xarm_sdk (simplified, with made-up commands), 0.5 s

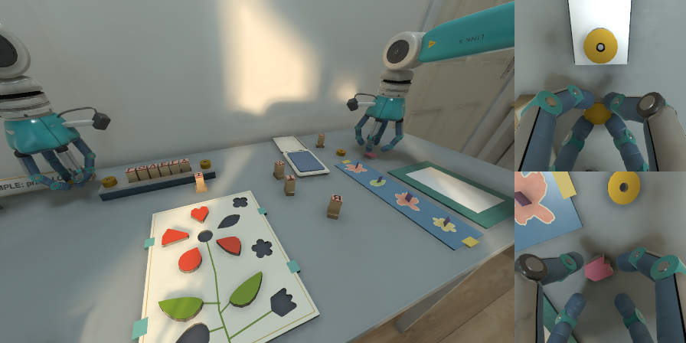R 571 -413 41, 1 0 -100, 59 -81 1, 42, tips 0 -28 124, 28 0 123, 0 28 123, -28 0 123. L 518 282 47, 1 0 -100, -58 -81 0, 17, tips 0 13 123, 16 0 123, 0 -18 123, -15 0 123. Base. Head -10 33. Camera 165 -16 259, 82 -15 -55, -18 -98 0
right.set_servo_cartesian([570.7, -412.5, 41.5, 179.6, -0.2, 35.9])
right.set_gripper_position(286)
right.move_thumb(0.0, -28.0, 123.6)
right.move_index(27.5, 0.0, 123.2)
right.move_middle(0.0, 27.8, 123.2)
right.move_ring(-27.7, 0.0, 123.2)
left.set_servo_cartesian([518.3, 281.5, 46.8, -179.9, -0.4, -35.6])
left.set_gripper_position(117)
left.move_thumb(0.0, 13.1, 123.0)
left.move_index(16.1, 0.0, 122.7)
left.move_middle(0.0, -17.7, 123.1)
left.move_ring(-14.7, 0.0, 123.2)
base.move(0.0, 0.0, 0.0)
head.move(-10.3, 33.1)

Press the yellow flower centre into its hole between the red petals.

right.set_servo_cartesian([570.7, -412.6, 41.4, 179.6, -0.2, 35.9])
right.move_index(27.4, 0.0, 123.3)
right.move_middle(0.0, 27.7, 123.6)
right.move_ring(-27.7, 0.0, 123.5)
left.set_servo_cartesian([457.3, 177.9, 78.2, -180.2, -0.1, -46.3])
left.set_gripper_position(18)
left.move_thumb(0.0, 3.3, 117.8)
left.move_index(1.8, 0.0, 115.2)
left.move_middle(0.0, -2.4, 115.6)
left.move_ring(0.5, 0.0, 115.1)
base.move(-0.1, 0.0, 0.0)
